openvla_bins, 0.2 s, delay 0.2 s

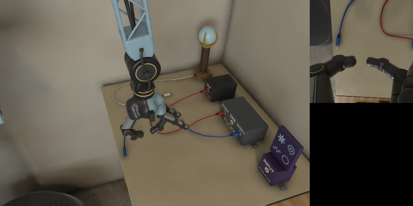R -26 101 889, 3 73 68, 93 -27 26, 21, tips 0 -23 158, 30 125 157, 0 21 160, -30 125 157. Base. Camera 757, -1 -74 -67

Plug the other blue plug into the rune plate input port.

109 133 131 127 134 134 36 128 128 128 128 128 128 128 128 128 128 128 128 128 128 128
